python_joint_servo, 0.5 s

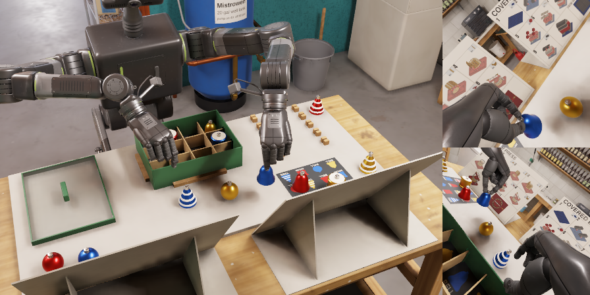R joints 131 36 -103 105 -104 54 -123, 577 -57 989, 18 13 -98, 91 37 21, 23, tips 15 20 124, 15 73 125, 6 43 74, -10 40 66, -21 39 60. L joints 124 31 -100 64 100 -60 10, 699 173 999, 4 -2 -100, -91 40 -5, 0, tips 15 -36 125, 16 -58 126, 7 -44 68, -10 -40 60, -21 -40 55. Torso joints 159. Base. Camera 1575 -297 1852, -72 28 -63, 37 93 -1
right.servo_j([2.278, 0.636, -1.795, 1.835, -1.818, 0.944, -2.140])
right.gripper.move(0.023)
right.move_thumb(0.015, 0.020, 0.124)
right.move_index(0.015, 0.073, 0.125)
right.move_middle(0.006, 0.043, 0.074)
right.move_ring(-0.010, 0.040, 0.066)
right.move_little(-0.021, 0.039, 0.060)
left.servo_j([2.165, 0.543, -1.752, 1.113, 1.751, -1.055, 0.170])
left.gripper.move(0.000)
left.move_thumb(0.015, -0.036, 0.125)
left.move_index(0.016, -0.058, 0.126)
left.move_middle(0.007, -0.044, 0.068)
left.move_ring(-0.010, -0.040, 0.060)
left.move_little(-0.021, -0.040, 0.055)
torso.move(0.159)
base.move(0.000, 0.000, 0.000)

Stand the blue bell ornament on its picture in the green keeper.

right.servo_j([2.249, 0.684, -1.829, 1.566, -1.738, 1.028, -2.287])
right.move_thumb(0.015, 0.021, 0.124)
right.move_ring(-0.010, 0.040, 0.065)
right.move_little(-0.021, 0.039, 0.059)
left.servo_j([2.262, 0.554, -1.711, 1.391, 1.779, -1.092, 0.272])
left.move_thumb(0.016, -0.045, 0.121)
left.move_index(0.017, -0.048, 0.123)
left.move_middle(0.007, -0.044, 0.064)
left.move_ring(-0.010, -0.041, 0.057)
left.move_little(-0.021, -0.041, 0.051)
